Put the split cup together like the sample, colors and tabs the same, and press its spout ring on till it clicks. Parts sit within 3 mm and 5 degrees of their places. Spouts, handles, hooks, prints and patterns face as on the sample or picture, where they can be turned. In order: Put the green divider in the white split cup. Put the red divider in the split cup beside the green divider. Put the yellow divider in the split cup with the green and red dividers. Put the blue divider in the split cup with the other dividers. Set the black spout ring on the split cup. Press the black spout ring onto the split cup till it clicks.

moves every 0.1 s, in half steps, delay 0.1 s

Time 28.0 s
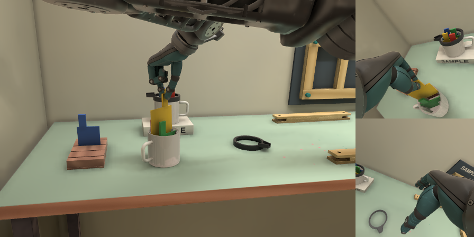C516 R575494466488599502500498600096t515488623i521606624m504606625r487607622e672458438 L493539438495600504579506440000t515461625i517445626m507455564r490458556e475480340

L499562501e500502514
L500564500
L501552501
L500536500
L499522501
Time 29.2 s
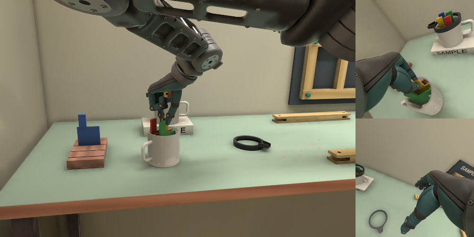C516 R575494466488599502500498600096t515488623i521606624m504606625r487607622e672458438 L493556438495600504579506440000t515462625i516444626m507455563r490458556e475479344

L500502500t500505500i500495500
Lt500506500i499494500m500500502r500501504
Lt500504500i499497500m500501507r500501505
Lm500500505r500501505
Lm500500503r500501505
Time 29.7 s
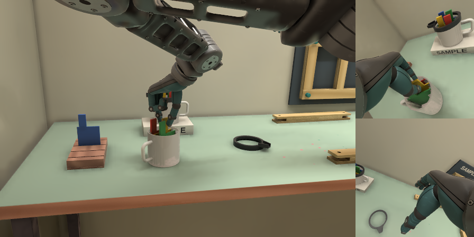C516 R575494466488599502500498600096t515488623i521606624m504606625r487607622e672458438 L493556438495600504579506440006t515468625i516438626m507456568r490459561e475479345

Lm500500502r500501504
L500498500r500501503
L500486500m500500502r500500502
L499470499t500499500m499500502
L492452500500504500500m499500502
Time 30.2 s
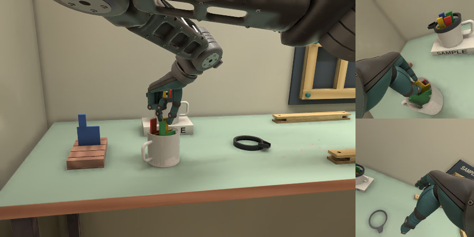C516 R575494466488599502500498600096t515488623i521606624m504606625r487607622e672458438 L493554438495600504579506440005t515468625i516439626m507456571r490460566e475479344

L477440501500508500500t500503500i499497500m500500502
L446446504499518499500m500500502
L418462508497526497500
L405478509499532499500e509588453
L401486508497534500500e509560467
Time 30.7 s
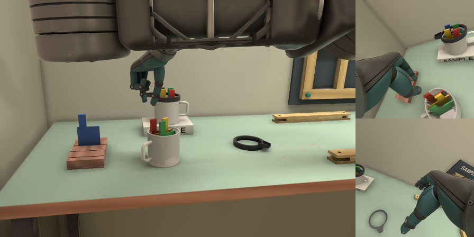C516 R575494466488599502500498600096t515488623i521606624m504606625r487607622e672458438 L480541440497600504569505428009t515471625i515436626m506456574r490460566e475494333

L398494508497536500500e507532481
L400496510499536499500
L401498511500534500500
L404500511499534501500
L408500509499534501500
